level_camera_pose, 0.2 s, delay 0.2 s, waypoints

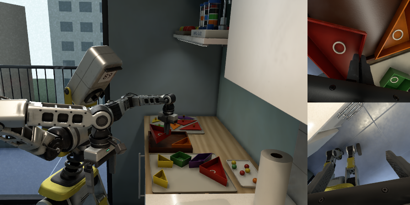R -154 462 718, 0 100 0, -39 0 -92, 110. L 91 588 1423, -4 100 2, 82 4 -57, 2. Base. Camera 697, 1 27 96, 100 -2 0
R462616429500600500461500408110 L523647606496600502582504443002 B500500500

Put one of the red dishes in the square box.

L518650615496600504573506432000
